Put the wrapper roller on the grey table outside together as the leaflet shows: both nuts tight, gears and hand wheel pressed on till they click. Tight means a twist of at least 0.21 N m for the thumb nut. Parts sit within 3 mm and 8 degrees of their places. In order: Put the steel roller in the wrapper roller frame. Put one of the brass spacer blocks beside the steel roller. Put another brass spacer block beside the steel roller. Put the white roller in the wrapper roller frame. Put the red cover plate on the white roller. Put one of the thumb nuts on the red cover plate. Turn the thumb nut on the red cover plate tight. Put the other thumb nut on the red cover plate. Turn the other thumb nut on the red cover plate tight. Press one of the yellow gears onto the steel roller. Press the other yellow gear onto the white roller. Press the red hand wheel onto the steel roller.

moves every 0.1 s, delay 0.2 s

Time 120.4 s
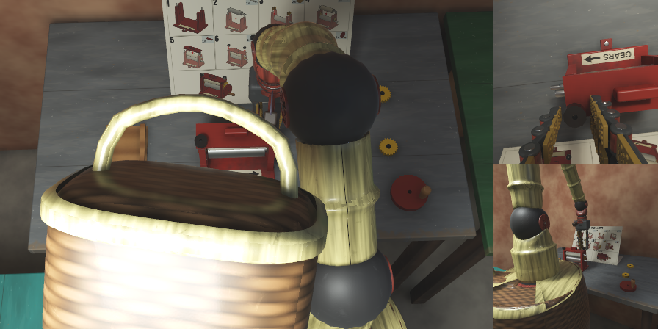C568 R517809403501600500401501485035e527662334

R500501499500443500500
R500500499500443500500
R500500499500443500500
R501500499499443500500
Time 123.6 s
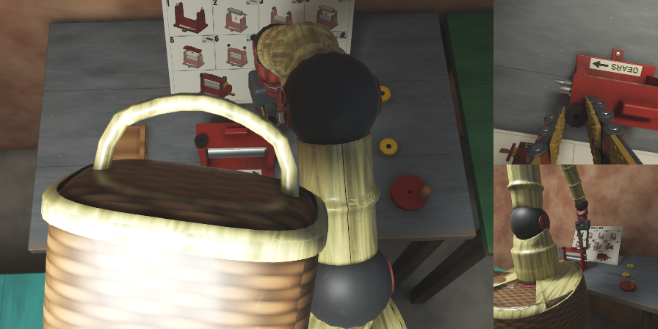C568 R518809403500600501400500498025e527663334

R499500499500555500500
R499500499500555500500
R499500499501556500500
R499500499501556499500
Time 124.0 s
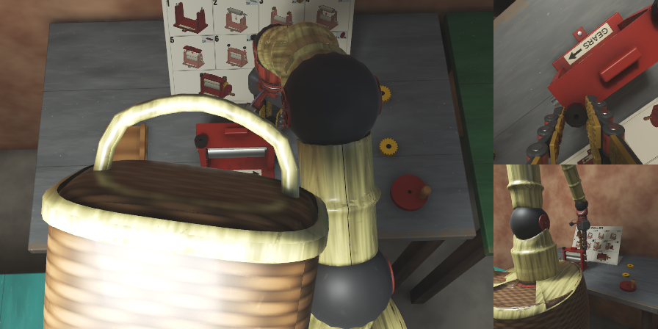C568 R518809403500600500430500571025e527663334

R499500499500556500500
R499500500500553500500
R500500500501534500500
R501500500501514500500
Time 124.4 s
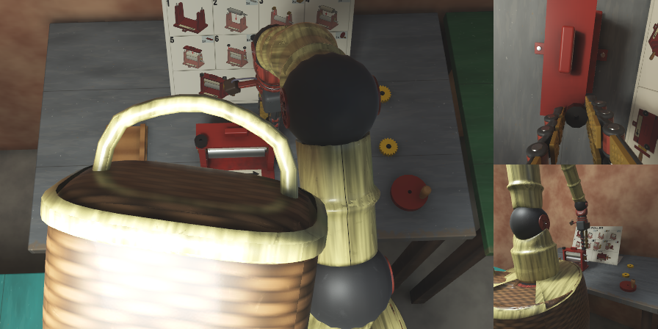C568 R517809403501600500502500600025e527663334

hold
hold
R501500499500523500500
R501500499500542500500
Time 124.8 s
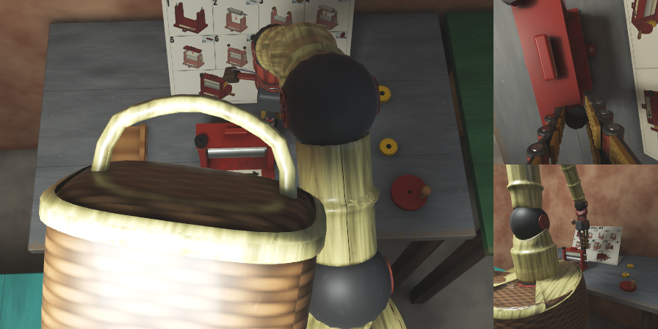C568 R517809403500600501514499599025e527663334

R502500499500534500500
hold
hold
hold
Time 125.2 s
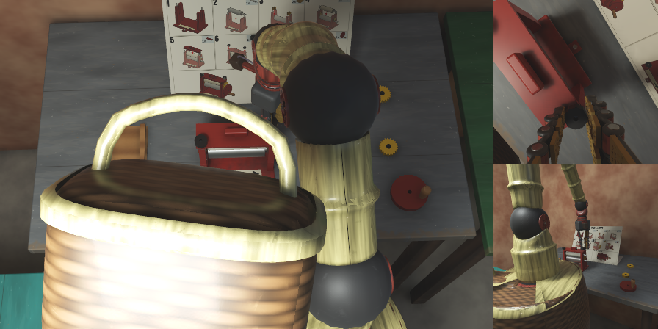C568 R517809403500600500551500586025e527663334

R501500498500525499500
R501500498501544499511
R501499498501535500500
R501498498500515500500
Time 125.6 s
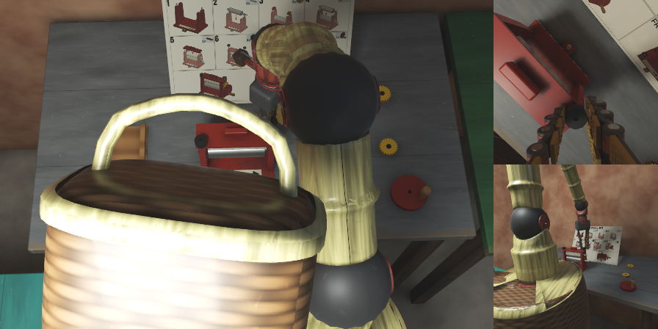C568 R517809404501600501575499566026e527663334

R501498498
hold
hold
hold
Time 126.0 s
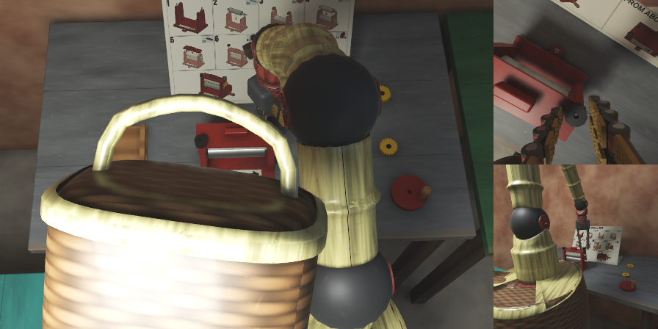C568 R517808403501600501583499556036e527662333

hold
hold
R500492499
R503484499500499500522
R516480499500493499500
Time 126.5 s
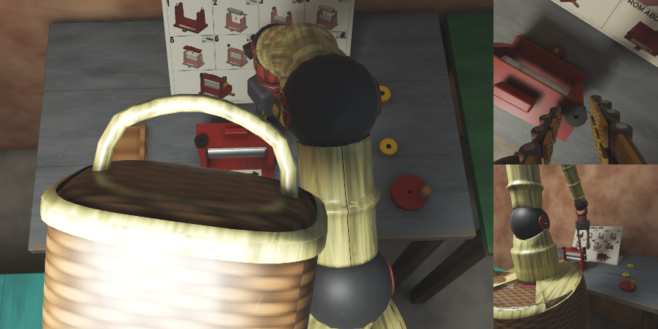C568 R517808403501600501583499556036e527662333

R531484499500487499500
R544494501500483499500
R551506501499482498500
R553515501499482497500
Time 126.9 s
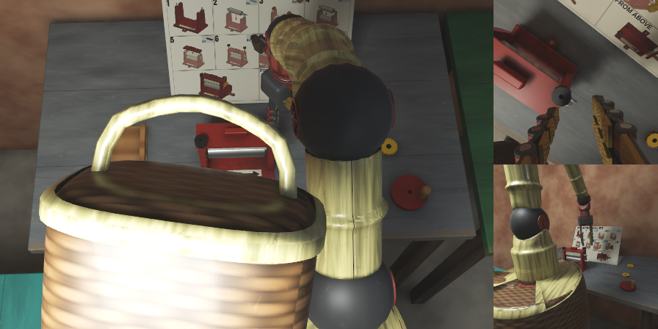C568 R529801403502600501572498569049e532659328

R552518501499481497500
R551520501499481498500
R551521500499482498500
R550522500499482497500
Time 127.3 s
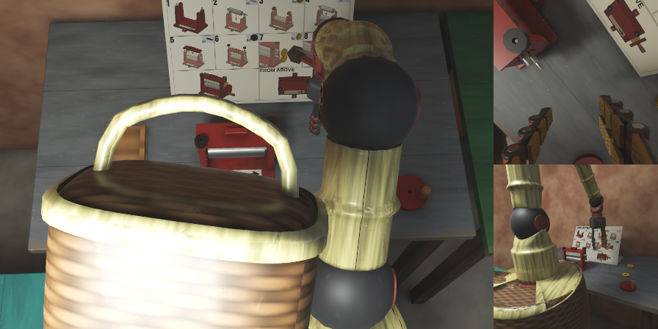C568 R548806404504600500554498584058e537661332

R549523501499482497500
R549525501500482497500
R547528501499481497500
R544531500499482497500
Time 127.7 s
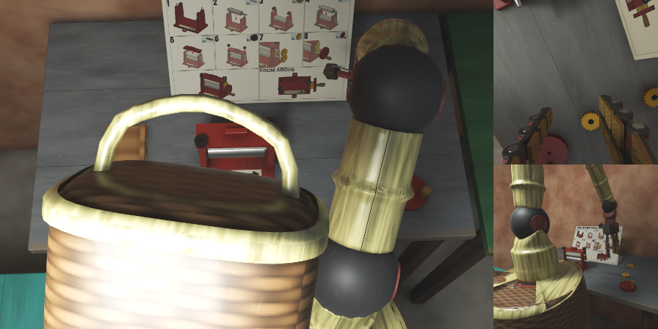C568 R572817404506600500527498596058e549668341

R538533500499483497500
R524529500500487497500
R510521500500491498500
R502512499
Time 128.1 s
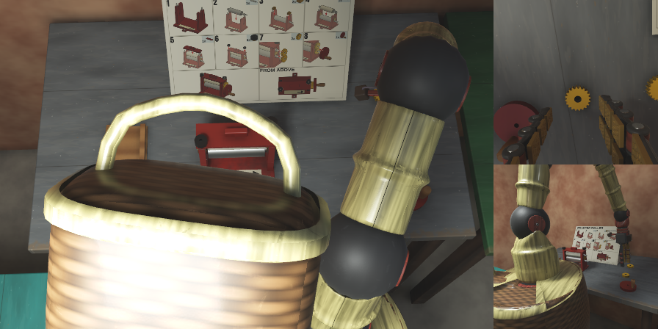C568 R587830405509600500503500600058e558676349

hold
hold
hold
hold
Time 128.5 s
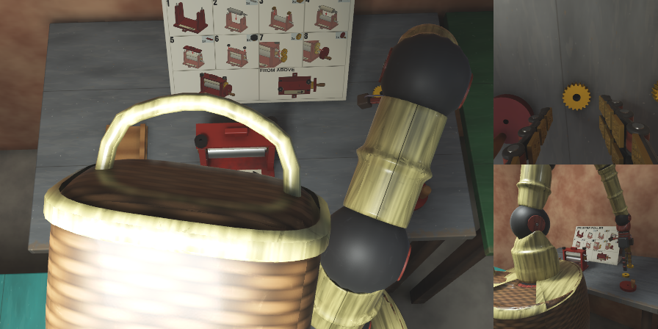C568 R588833405510599500499500600058e559678350

hold
R499500499
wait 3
R498514500
R497527500
R497531499
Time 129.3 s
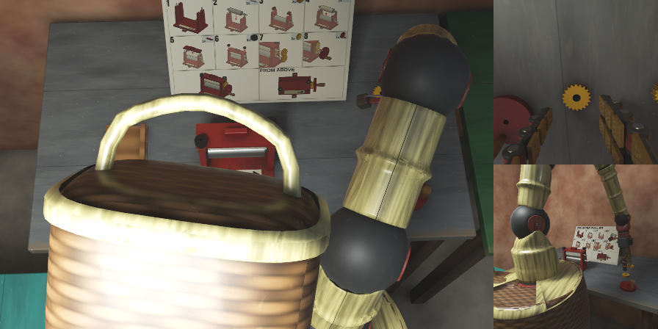C568 R588833405510599500500500600058e559679351

R499524500501500500471
R499514499
R499506499
hold
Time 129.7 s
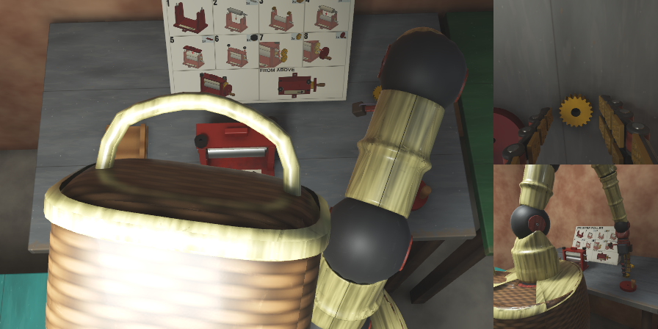C568 R587843405510599500500500600058e561685356

hold
R500500499
hold
hold
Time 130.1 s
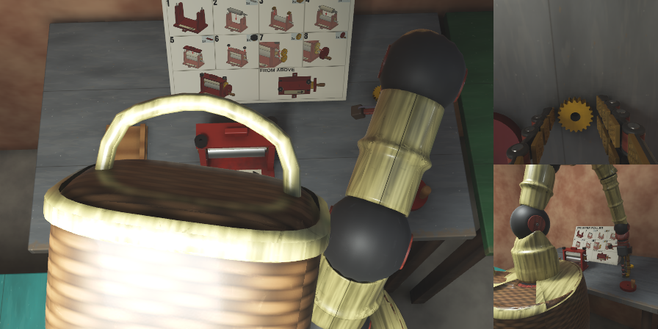C568 R587845405510599500500500600044e561686357

hold
R500495499499500502490
R499489499499500505490
R496484498500499511500
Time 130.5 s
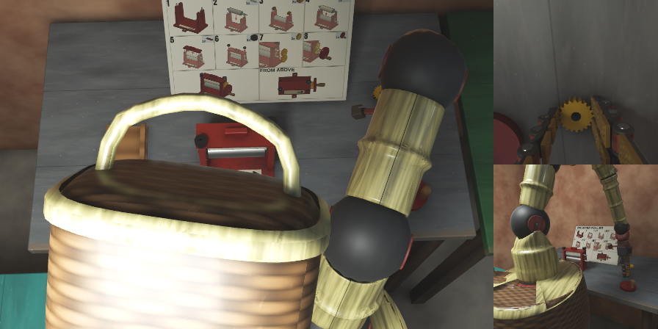C568 R587845405510599500500500600038e561686357

R492483497500499517500
R488485498500499520500
R483489498500499521500
R480493497500499521500
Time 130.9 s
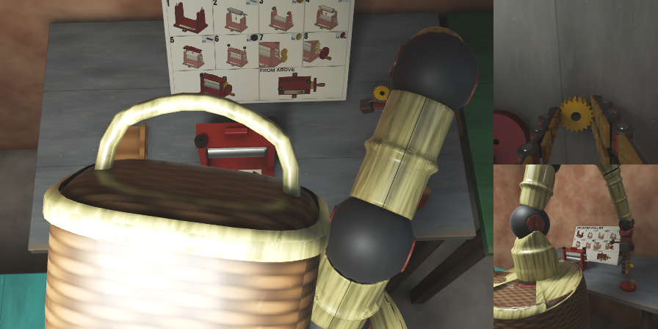C568 R585838404492600500498500600038e566682353

R479495496500499521500
R478498495500499521500
R477499495500499521500
R478500495500499521500
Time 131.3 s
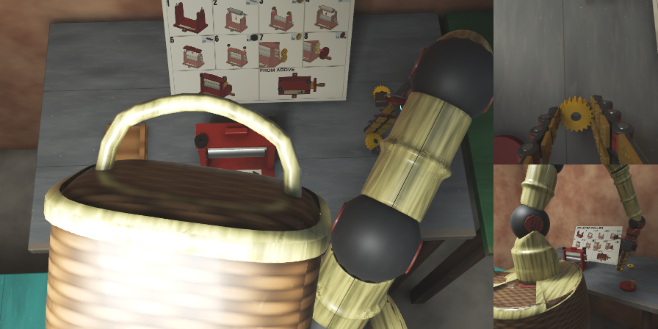C568 R577835404464593499497500600038e573686353

R478500495500499522500
R478501495500500522500
R478502495501500521500
R478502495501500521500
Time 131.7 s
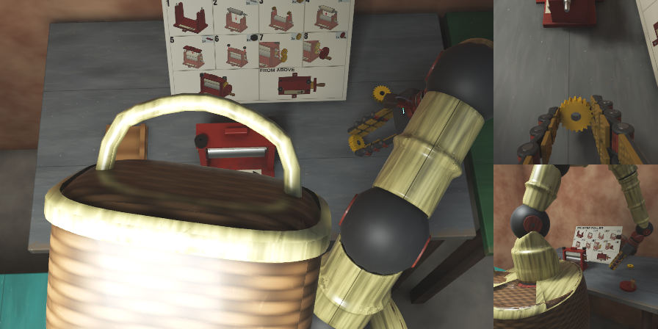C568 R569835402441581498495499600038e579692356

R478502496500500521500
R478502496500499521500
R478502496501499521500
R478501496501500521500
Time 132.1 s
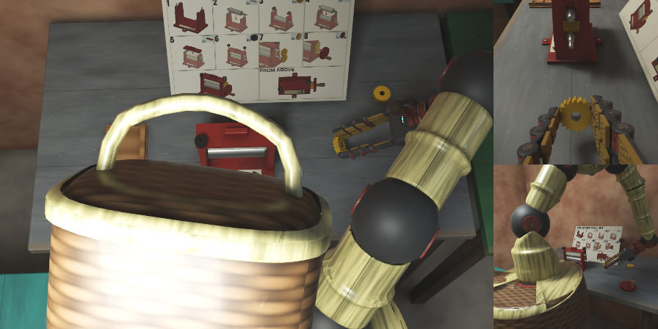C568 R559835401418557498495496600038e587707362

R479501496500500521500
R479501496500500520500
R480500496500500519500
R484500497501501515500
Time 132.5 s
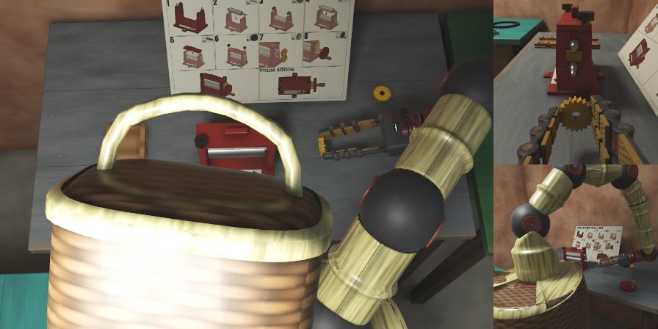C568 R550836400405530498495494600038e591722367

R490500498501501510500
R495500498500500505500
R498501499500500502500
hold
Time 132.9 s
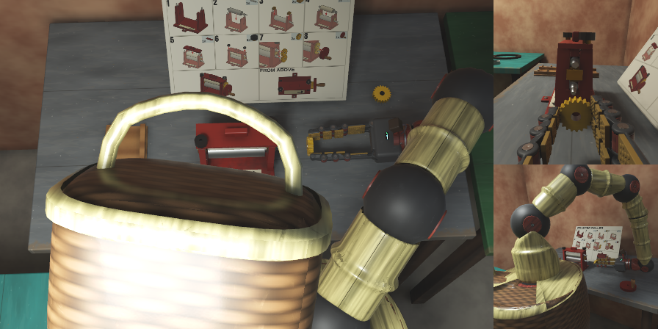C568 R545835399401512498497492600038e591730369

hold
R492498497
R485496496
R482496496
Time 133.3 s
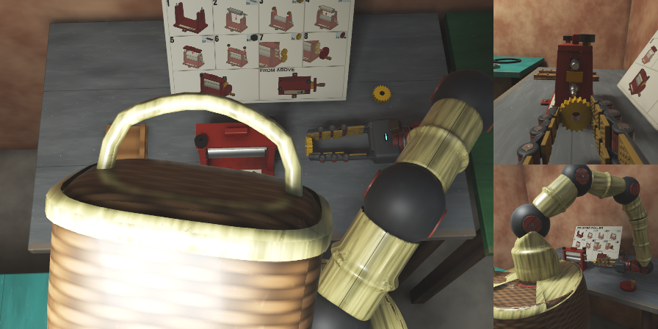C568 R544835399401510498498492600038e591731370

R484497497
R485498497
R486499498
R486500498
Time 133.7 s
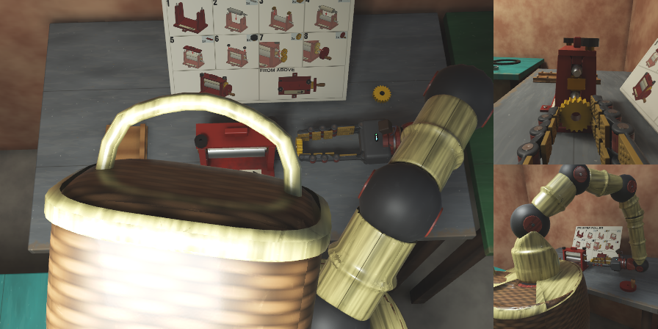C568 R537834398401510498497492600038e587728371

R487501498
R487500498
R488500499
R492500499
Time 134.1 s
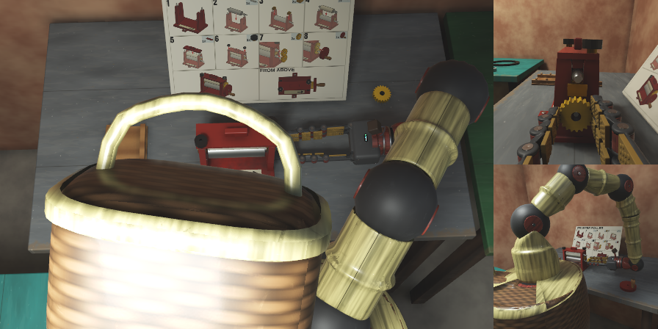C568 R532834398401510498497492600038e584728372

hold
hold
hold
R495501499
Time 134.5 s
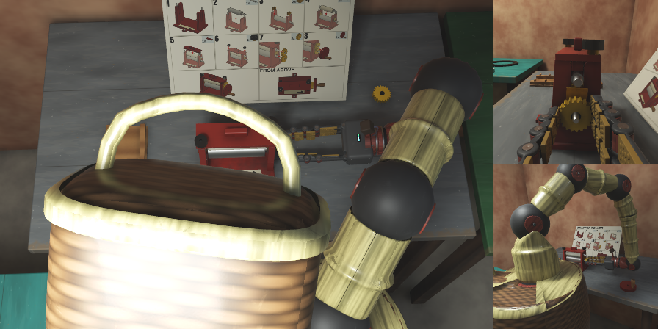C568 R529833398401510498498492600038e582727372

R492501498
R491500498
R493500499
hold
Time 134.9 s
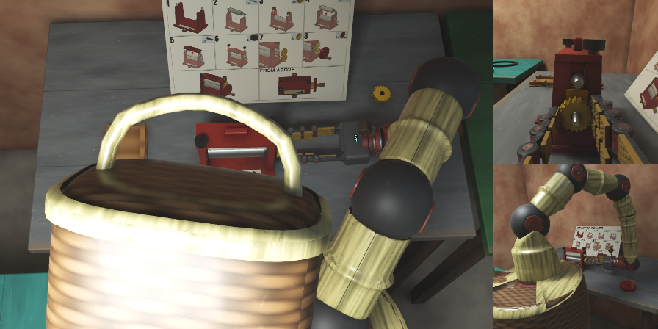C568 R527833398401510498498492600038e581727373

R496501499
R500501499
R503501499
R504501499
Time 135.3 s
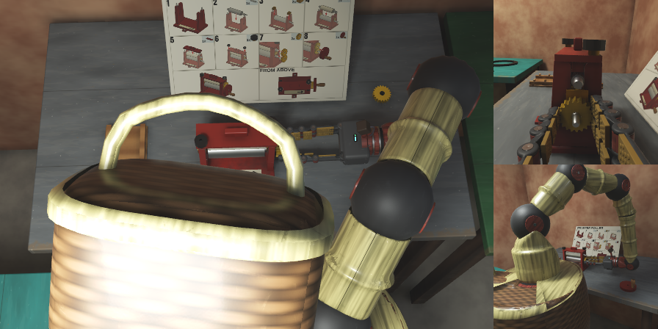C568 R527833398401511498498492600038e581727373

hold
hold
R500501499500500500514
R498501499
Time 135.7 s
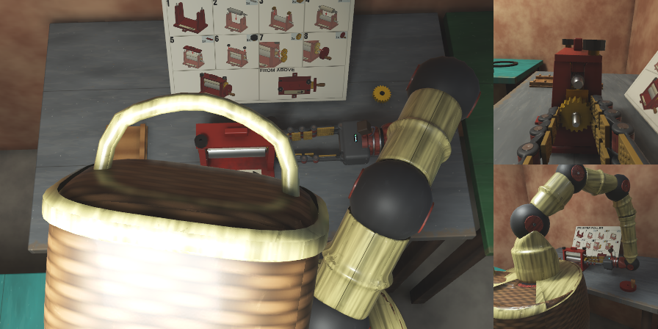C568 R527833398401510498498492600038e581727373

hold
hold
hold
hold
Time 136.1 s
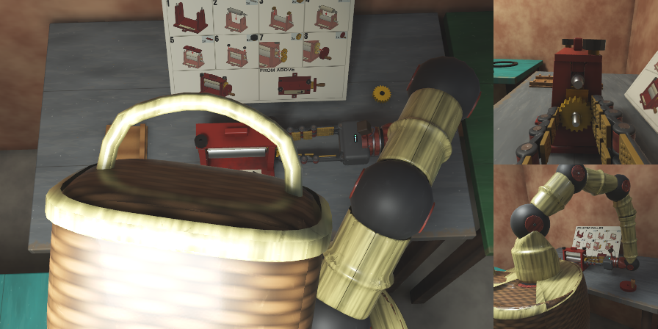C568 R527834398401510498498492600045e581727373

hold
hold
R508500499
R517501500500500499506
R527501501501500494500
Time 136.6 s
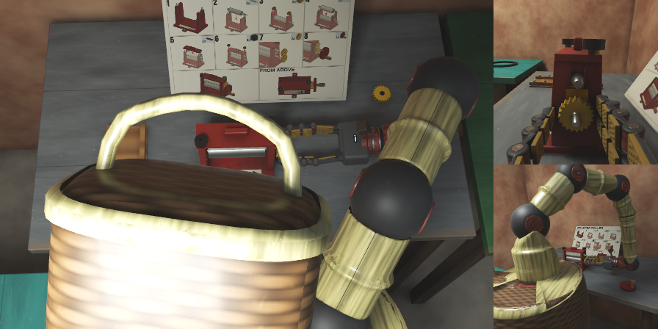C568 R527834398401510498498492600052e582727373

R532501503501500488500
R531498507501500483500
R527498511500500481500
R524497515501499480500
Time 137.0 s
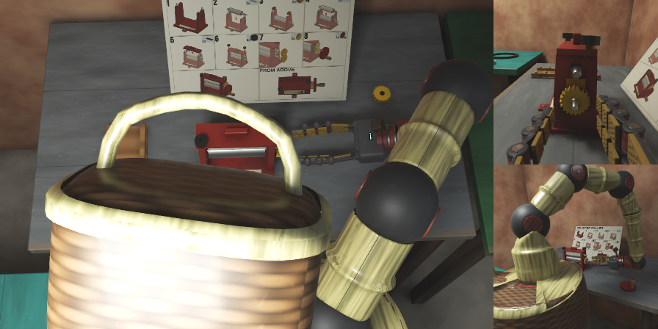C568 R540834399402521499497492600053e587720368

R523497516501499480500
R523496517501499480500
R522495518501500480500
R522495519501500480500
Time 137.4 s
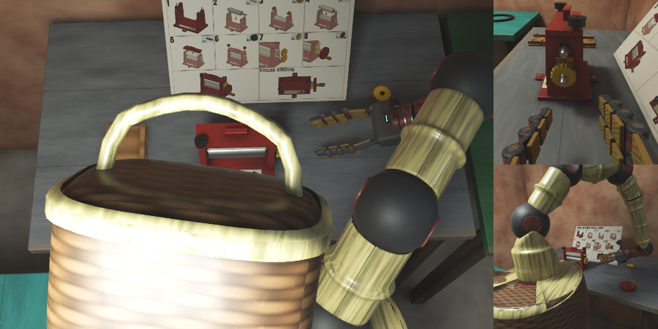C568 R549833405411545499495492600058e584710365

R522495519501499481500
R521496519501499481500
R521496519501500480500
R521495520501500480500
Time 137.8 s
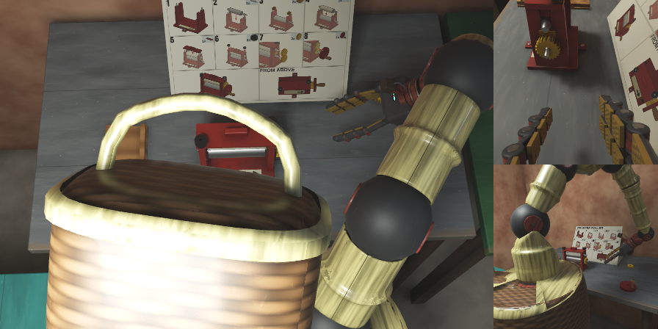C568 R560830414429570499492493599058e577696362

R521496520501500480500
R521497520501499480500
R521497520501499480500
R521498520501500480500
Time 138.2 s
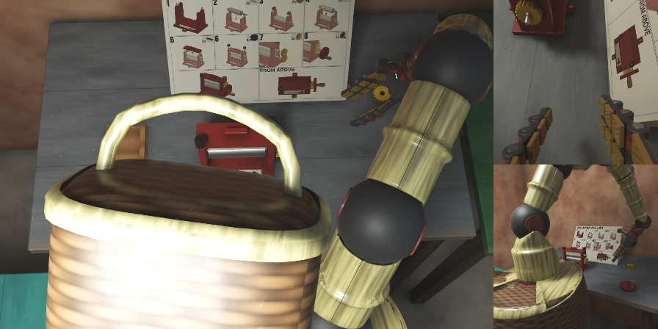C568 R570828423451587500491495599058e571690361

R520499519501500480500
R520500520501499480500
R520502520500499480500
R519508518500500481500
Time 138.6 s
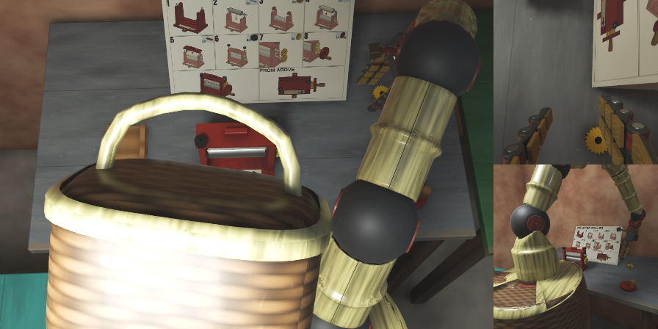C568 R579827432478598501489497599058e565687363

R516513515501500482500
R509515508501500485500
R503512502501500490500
R500507499500500495500
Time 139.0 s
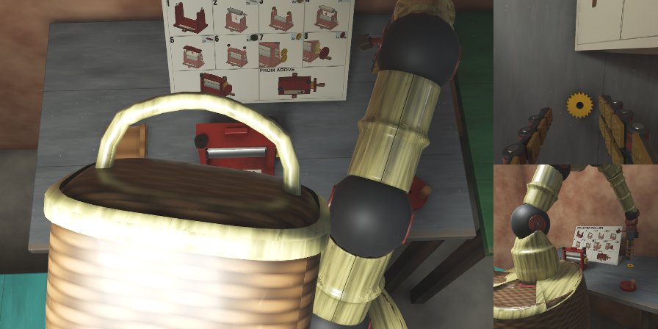C568 R587831440503600501489499599058e560690367

hold
R500501498500499499500
hold
hold
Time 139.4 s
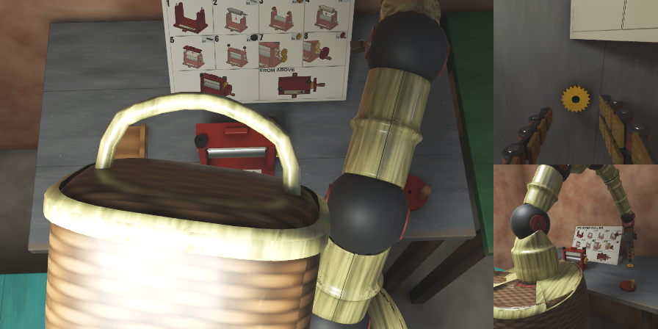C568 R587833440510599501489500599058e558691368

R498513499
R497526499
R498530499
R499522500501500500471
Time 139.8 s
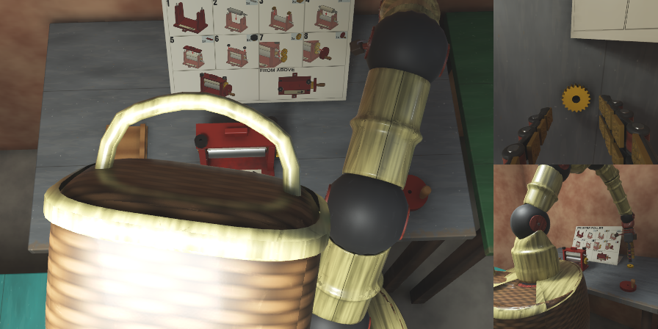C568 R587836440510599501488500599058e559694370

R500513499
R500505499
hold
R499501498
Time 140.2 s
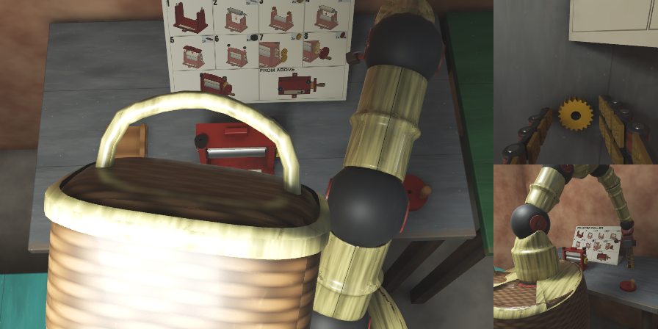C568 R587845440510599501488500599058e559698373

hold
hold
hold
hold
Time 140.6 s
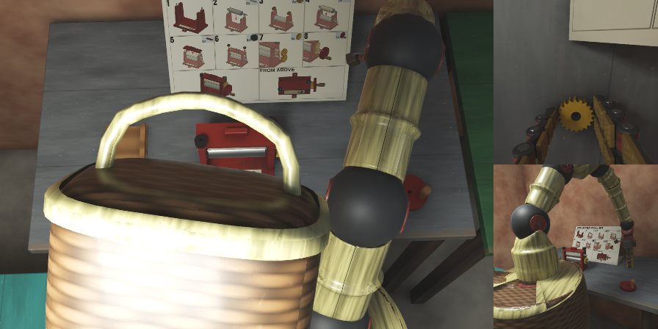C568 R586845440510599502488500599039e559698373

R499493499500500502490
R498486498500500505500
R496481494499501511500
R492480489499501517500
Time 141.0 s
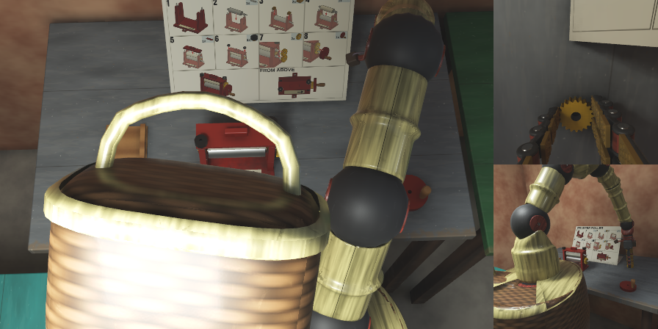C568 R586844440509600501488500599038e559698372

R488482484499500520500
R484486480499500521500
R482489478499500521500
R482490477499501521500
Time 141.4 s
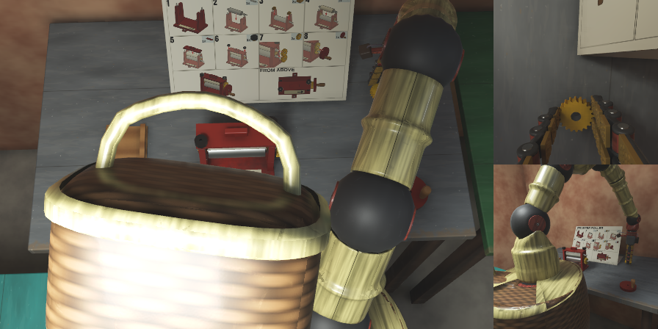C568 R582836435485599500488498599038e566692366

R482493476499501521500
R482494476499500522500
R482495476499500522500
R482495476499500521500
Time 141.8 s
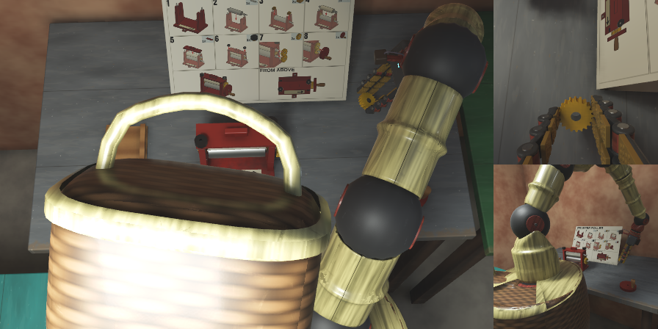C568 R575832426457590500490496599038e574693363

R481495476499500521500
R480495477499500521500
R480496477499501521500
R480497477499501521500
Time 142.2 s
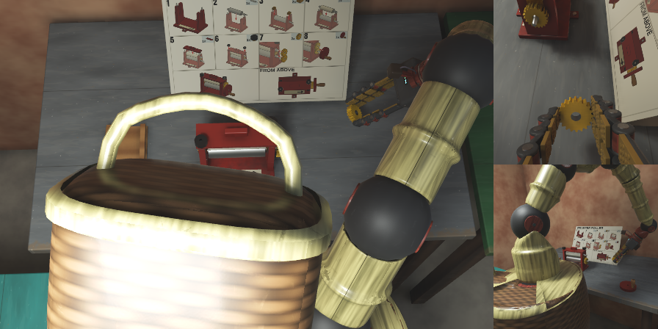C568 R568829417433574499491494599038e581698362

R480496477499500521500
R479497477499500521500
R478497479499500521500
R477497480499500521500
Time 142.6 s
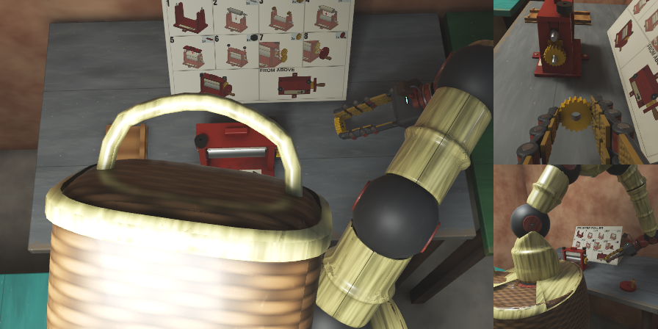C568 R559827408414551499494492600038e587706363

R476498483499500521500
R476498486499500520500
R480499491499500516500
R487500496499500510500
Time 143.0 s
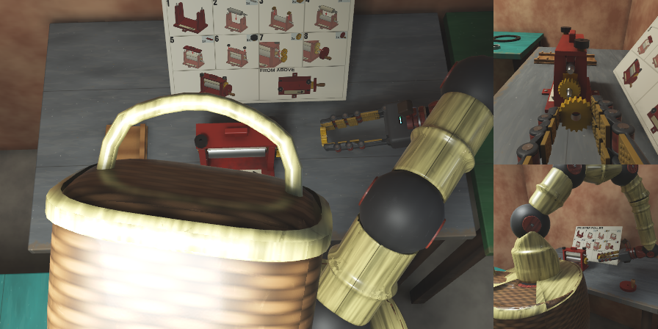C568 R550826400403523498496492600038e590718366

R493500498500500505500
hold
hold
hold
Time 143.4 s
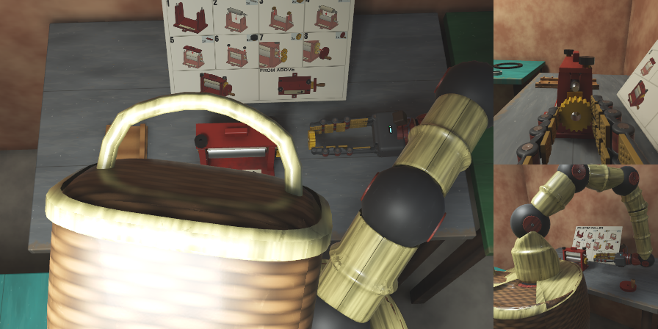C568 R545826399401511498497492600038e590723368

R488498498
R478496498
R473494498501500500500
R475495498
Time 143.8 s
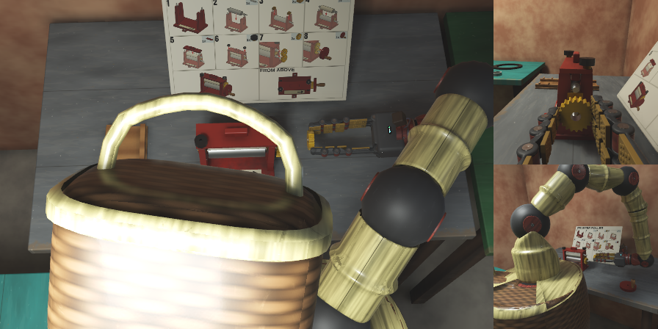C568 R542825399401511498497492600038e588721369

R480497498501501500500
R486499498
R489500498
R490500498
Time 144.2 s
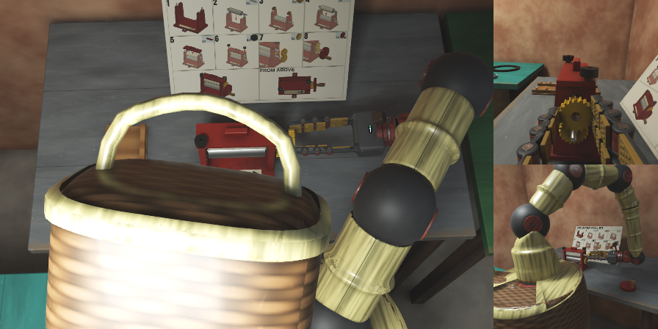C568 R532824399401511499498491600038e583718370

R493500498
R496501499
hold
hold
